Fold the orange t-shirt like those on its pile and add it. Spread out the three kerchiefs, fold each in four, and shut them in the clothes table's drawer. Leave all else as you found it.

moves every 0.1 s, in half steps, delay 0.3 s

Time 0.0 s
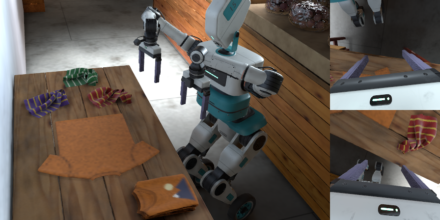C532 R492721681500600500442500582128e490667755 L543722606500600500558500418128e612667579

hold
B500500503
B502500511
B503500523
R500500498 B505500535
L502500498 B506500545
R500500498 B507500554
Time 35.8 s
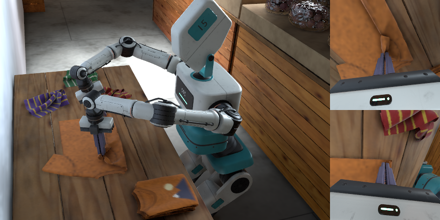C532 R439760646539591512587459529003e462687692 L447758568510599503598490483005e507682534

R500502500
hold
hold
R500498500498500504505 L500500500500500502503
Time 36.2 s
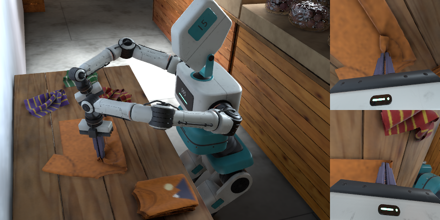C532 R439761645540590513586457529003e462688691 L446761568511599503597490480005e507684534

R498496500497500508509 L500500500498500502507
R498496500497500508500e507486515 L500500500498502504500
R498498498497502508515 L500500500500502504506
R498498498497502510500 L500500498500500502500
R498498500497500510503 L498500500498500502503
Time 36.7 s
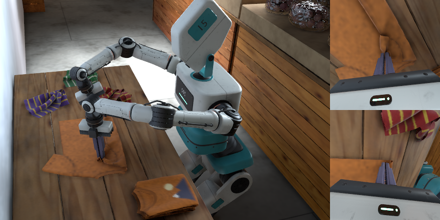C532 R438760646537592512587461529003e463686693 L446760568509600502598491480012e507684534

R498500500497500512500 L498500502498500504500
R496502498495500516500 L496500502498500506500
R494502498495500516500 L494502500498500506500
R492502499495500516500 L492502503498500504500
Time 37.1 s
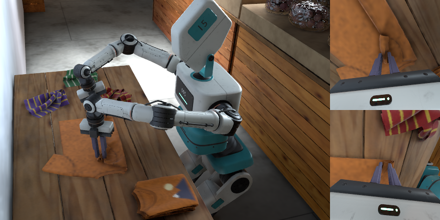C532 R438760645530595509590469530021e465684698 L446761568507600502598494479021e508683533

R484502495495500514500 L482502505498500504500
R473500492495500512500 L475502508
R467502491495500510500 L469502510500500504500
R469502488497500510503 L469500510500500504503
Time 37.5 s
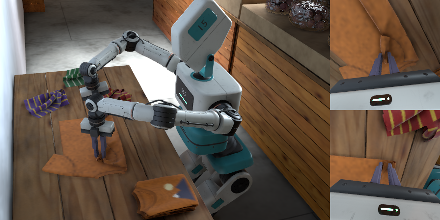C532 R436761645518598506593481530021e466682702 L444761568503600501598497479021e508683533

R475500490497496510500 L473498508498502502500
R481494493497494510505e504492504 L481494508498506502506
R490476499497488510500e509484509 L486476505500512502500
R494456498497484508504e513478511 L492456505500518502503
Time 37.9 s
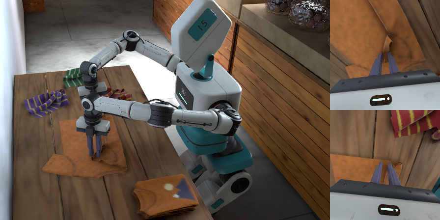C532 R430761643510599503594490531021e466682702 L438761570501600500598499479021e504685539

R496440498497480508500 L494438502500520500500
R496434498496482506500 L496432502500518500500
R498456500498488504500 L498456502500510500500
L500486500
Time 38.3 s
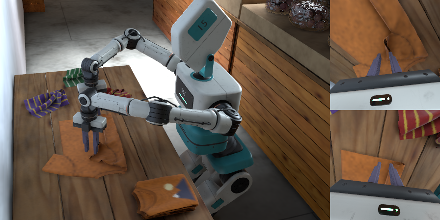C532 R428754642503600501591497541030e468678704 L435754572500600500595500469030e504683542

hold
hold
hold
hold
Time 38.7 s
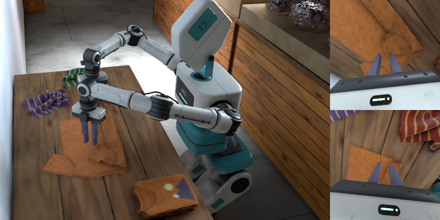C532 R427747642500600500588501547030e470676705 L435746572500600500593500463030e504681543

R504500500500502500497 L506502500500500500497
R520506496500506500500 L536506493500496500497e523476462
R536512493500510500500 L567512487500494500500
R544514493500512500500 L579516484500492500500
R540516495500514498496 L573518484500490500500
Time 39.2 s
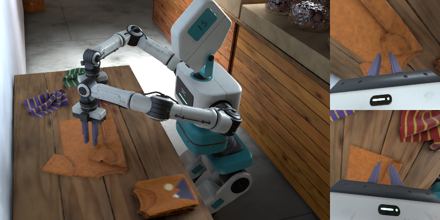C532 R428747642500600500589500546030e470676705 L436747572500600500593500463030e505681543

R534520495500514498500 L563520487500490498497
R530522496500512498500 L555522490502492498495
R526522498500510500500 L543522491502494498500
R520522500500508500500 L533522491500494498500
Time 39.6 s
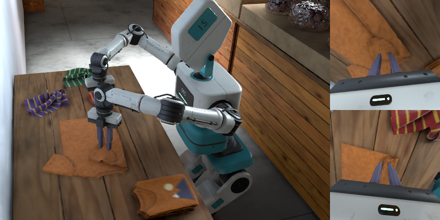C532 R437750641500600500593500538023e471676707 L452750568498600499595501470024e514674528

R516524501 L526524494
R512528501 L522528494
R510530501e498504500 L516530495e505504492
R508528501 L510528497e502504496
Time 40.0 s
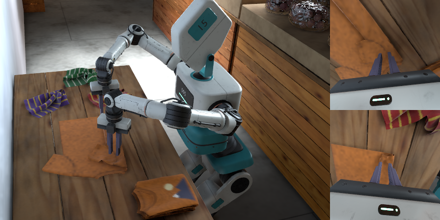C532 R442756640500600500595500531023e471677709 L462756566499600500597501474022e520674521

R504516502 L506516500
R502506502500500500497
L500500500
R500500500
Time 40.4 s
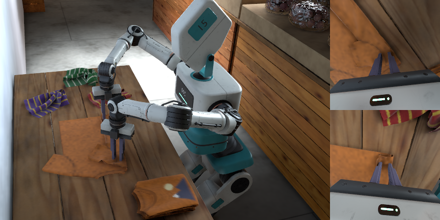C532 R444761641500600500595500531023e471678709 L464762566500600500597500474022e520675519

R498500500500500500496
hold
R500500500500500500503
hold
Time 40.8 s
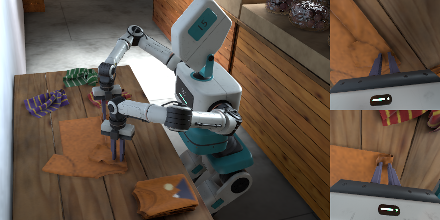C532 R444761641500600500595500531019e471678709 L464762566500600500597500474022e520675519

hold
R500502500 L500502500
R500504500 L500504500
R500506500 L500504500
R500506500 L500504500
R500506500 L500506500
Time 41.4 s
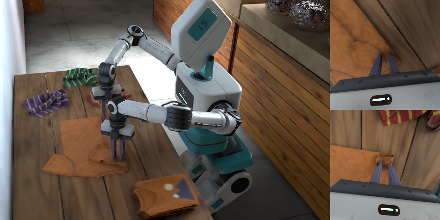C532 R444762641500600500595500531022e470678709 L464762566500600500597500474022e520675519

R500506500 L500506500
R502506500 L502506500
R506506502 L504504500
R510504503 L508504501
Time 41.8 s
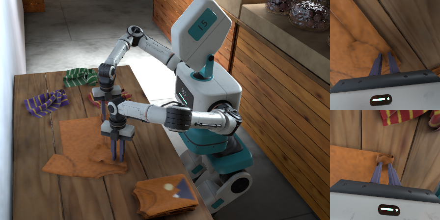C532 R444763641500600500595500531022e470679709 L464763566500600500597500474022e520676519

R514504505 L514504505
R519504507 L521504506
R525504510 L527504508
R529504512 L531504510
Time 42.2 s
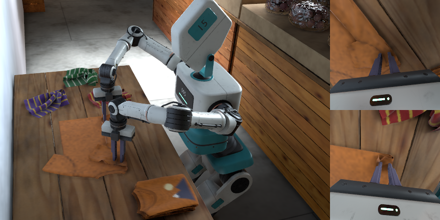C532 R445763641500600500595500531022e470679710 L465763566499600500597501474022e520676519

R533504511 L533504511
R537504511 L537504511
R539504513 L539504513
R541504515 L541504513
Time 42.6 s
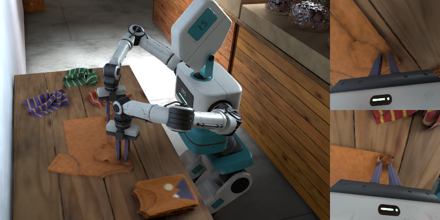C532 R450763643499600500595501531022e472679713 L471763568499600499597501474022e523674517

R541504515 L543504513
R541504515 L543504513
R543504515 L543504515
R543504515 L543504513
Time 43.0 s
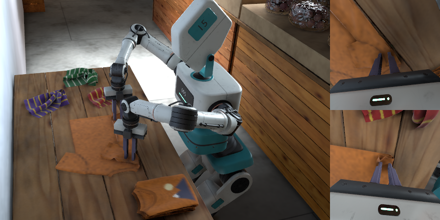C532 R459763645499600500595501531022e475679718 L479763570499600499597501474022e526672516

R541504515 L543504513
R539504513 L541504513
R537504513 L537504513
R535504511 L535504511
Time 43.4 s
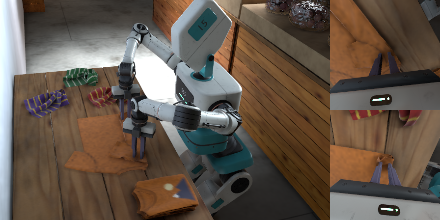C532 R467763648499600500595501531022e477679722 L487763573499600499597501474022e528671515

R533504511 L533504509
R529504510 L529504508
R523504508 L525504506
R519504507 L518504505
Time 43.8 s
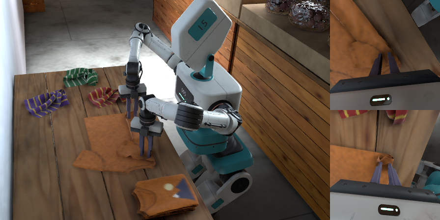C532 R475763651499600500595501531022e479680725 L495763576499600499597501474022e529670514

R512504505 L512504503
R508504503 L508504503
hold
hold
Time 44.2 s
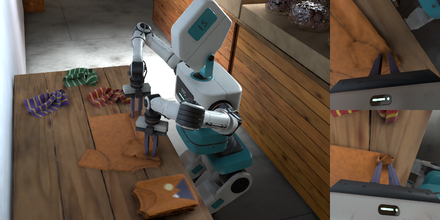C532 R479763652499600500595501531022e480680726 L499763577499600499597501474022e530669514

hold
R500482500 L500482500
R496464500502500498500 L496464498502498498500
R488464497 L488464497
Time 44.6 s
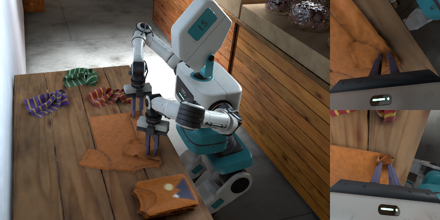C532 R479763652500600500595501531022e480680726 L500763577499600499597501474022e530669514

R482472495 L482474497
R472484496 L468484497
R461492495500500500503 L455490492500498498503
R449496492 L439494489
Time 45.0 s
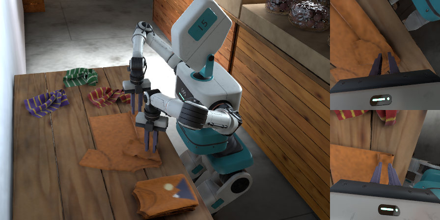C532 R477756652500600500595499531022e481678726 L497756577500600500597500475022e532668513

R439496491e489496483 L427496486500498500500e475506518
R429496490500500500500e486494477 L415498485500498502500
R423496488e482500475 L406498483500498502504
R421498488e480502472 L402498482498498502500
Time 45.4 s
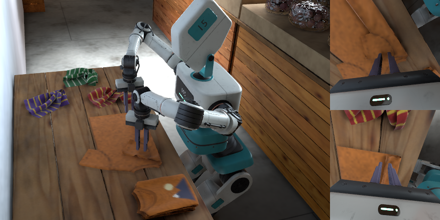C532 R467755650501600500595499531025e479678723 L485754575501600501597499476022e528669516

R419498488e480500470 L400498480498498502500
R423498488e479502468 L402498480500498502500
R427500488500500502503e479504466 L404500481500496502500
R433500489e482506469 L415500485
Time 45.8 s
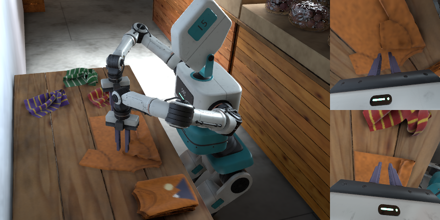C532 R449754647502600500595498531025e475678717 L464754571501600500597499478026e519673522

R441502493e486504473 L425502488498498502503
R451510492 L433510489
R457520491 L439520489
R461528493 L443528488
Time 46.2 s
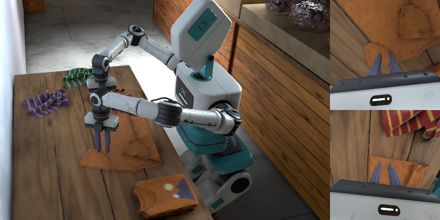C532 R435754645501600501595498531028e471679710 L445754567501600501598499480026e510679531

R467530495 L451530492
R480520498 L472520496
hold
hold
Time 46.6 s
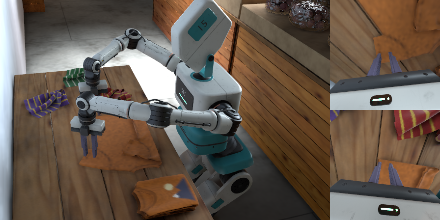C532 R427758643501600501595499531028e468681706 L434758565501600501598499480029e505685538

hold
R500506500 L496506500
R502512498 L496512500
R502514498498500500500 L498516500
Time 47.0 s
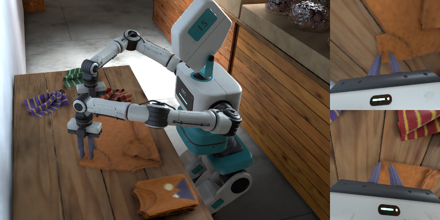C532 R425760643501600501595499531028e467683704 L432760564501600500598499480029e503688541

R502512498 L498514500500502502500
R500508500
R500504500500500502500 L500504500
R500500500 L500502500500500500497
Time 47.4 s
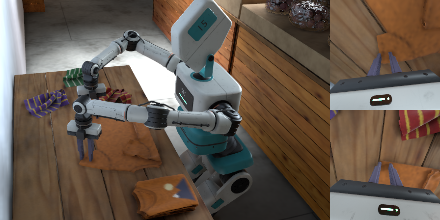C532 R426763643501600500595500531028e467684705 L431763565500600500598500479029e502690541

hold
hold
L500500500500500500509
hold
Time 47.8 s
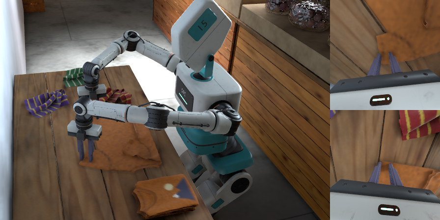C532 R426763643500600500595500531028e467684705 L431763564500600500598500479029e502690541

hold
R500502500
R500504500 L500504500
R500508500 L500506500
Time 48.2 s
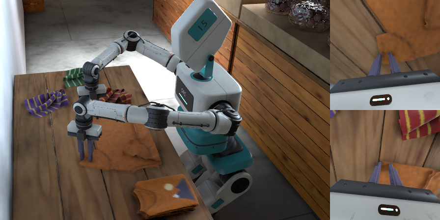C532 R426763643500600500595500531028e467684705 L431763564500600500598500479027e502690541

R500508500 L500506500
R500510500 L500506500
L500508500
R500508500500500498495 L500508500500500500496
hold
